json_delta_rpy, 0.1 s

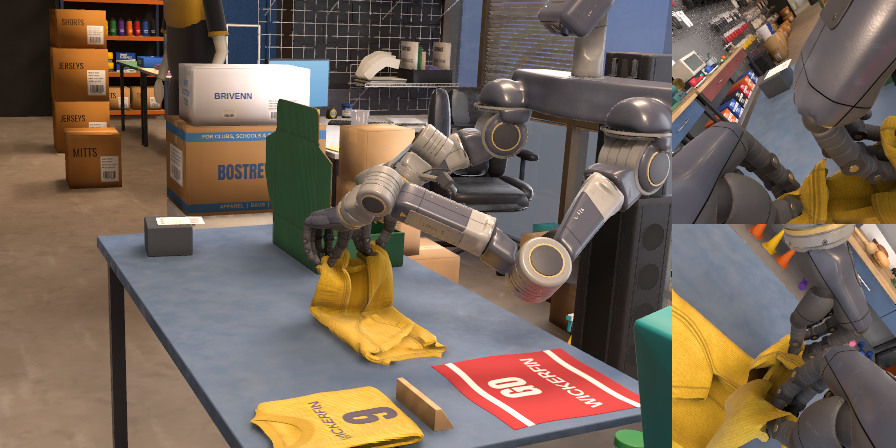R 468 -64 935, 1 -12 -99, 100 5 1, 2, tips 15 40 124, 22 57 125, 5 57 126, -13 52 122, -28 53 109. L 569 -60 931, 0 -30 -95, -26 92 -29, 0, tips 15 -37 125, 21 -52 126, 6 -53 126, -13 -47 122, -27 -49 109. Base. Camera 1233 1411 1385, -41 -88 -23, -91 41 3

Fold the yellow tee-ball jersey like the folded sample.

{"right": {"position": {"x": 0.3, "y": 5.0, "z": 0.8}, "grip": 0.00}, "left": {"position": {"x": -0.3, "y": 4.5, "z": 0.7}, "rotation": {"roll": -0.2, "pitch": 0.1, "yaw": 0.0}}}
